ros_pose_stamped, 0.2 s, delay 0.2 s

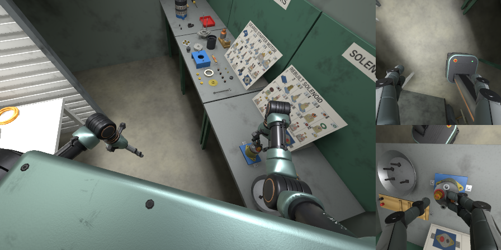R 497 -263 939, -22 -12 -97, 75 61 -24, 33, tips 0 -25 146, 12 26 147, -12 25 147. L 292 359 980, 0 0 -100, 0 -100 0, 126, tips 0 75 145, 12 -74 147, -12 -74 147. Base. Camera 114 17 1660, 49 12 -86, 25 -97 0
right_pose: {position: {x: 0.4971, y: -0.2630, z: 0.9391}, orientation: {x: -0.429, y: -0.894, z: 0.101, w: 0.073}}
right_gripper: {position: 0.0333}
right_thumb: {thumb_x: 0.0000, thumb_y: -0.0249, thumb_z: 0.1459}
right_index: {index_x: 0.0115, index_y: 0.0256, index_z: 0.1473}
right_middle: {middle_x: -0.0115, middle_y: 0.0254, middle_z: 0.1466}
left_pose: {position: {x: 0.2918, y: 0.3589, z: 0.9797}, orientation: {x: -1.000, y: -0.001, z: -0.001, w: 0.001}}
left_gripper: {position: 0.1261}
left_thumb: {thumb_x: 0.0000, thumb_y: 0.0751, thumb_z: 0.1454}
left_index: {index_x: 0.0115, index_y: -0.0741, index_z: 0.1465}
left_middle: {middle_x: -0.0115, middle_y: -0.0741, middle_z: 0.1465}
base: {forward: 0.0000, left: 0.0000, turn_left: 0.000}

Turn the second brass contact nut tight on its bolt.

right_pose: {position: {x: 0.5100, y: -0.2509, z: 0.9513}, orientation: {x: -0.433, y: -0.893, z: 0.100, w: 0.076}}
right_gripper: {position: 0.0413}
right_thumb: {thumb_x: 0.0000, thumb_y: -0.0249, thumb_z: 0.1461}
right_index: {index_x: 0.0115, index_y: 0.0288, index_z: 0.1482}
right_middle: {middle_x: -0.0115, middle_y: 0.0318, middle_z: 0.1487}
left_pose: {position: {x: 0.2936, y: 0.3592, z: 0.9792}, orientation: {x: -1.000, y: -0.001, z: -0.001, w: 0.001}}
